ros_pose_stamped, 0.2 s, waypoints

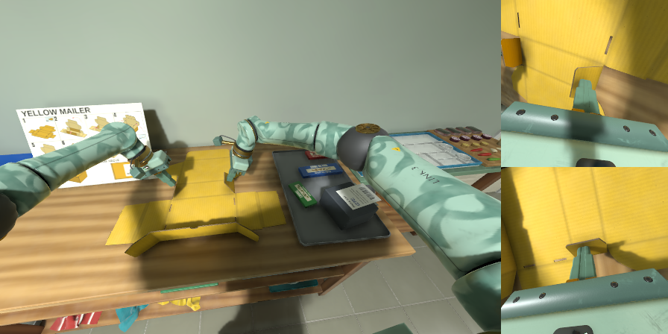R 615 -38 62, 4 38 -93, 100 -9 0, 0. L 637 174 63, -4 -38 -93, 8 92 -38, 0. Base. Head -13 42. Camera 174 -18 515, 72 -16 -68, -22 -98 0
right_pose: {position: {x: 0.6155, y: -0.0381, z: 0.0618}, orientation: {x: -0.725, y: -0.661, z: -0.143, w: 0.130}}
right_gripper: {position: 0.0000}
left_pose: {position: {x: 0.6369, y: 0.1738, z: 0.0630}, orientation: {x: -0.042, y: -0.980, z: 0.193, w: 0.013}}
left_gripper: {position: 0.0000}
base: {forward: 0.0000, left: 0.0000, turn_left: 0.000}
head: {pan: -0.219, tilt: 0.742}

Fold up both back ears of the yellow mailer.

right_pose: {position: {x: 0.6175, y: -0.0179, z: 0.0471}, orientation: {x: -0.725, y: -0.662, z: -0.143, w: 0.129}}
right_gripper: {position: 0.0004}
left_pose: {position: {x: 0.6351, y: 0.1539, z: 0.0483}, orientation: {x: -0.042, y: -0.980, z: 0.193, w: 0.012}}
left_gripper: {position: 0.0004}
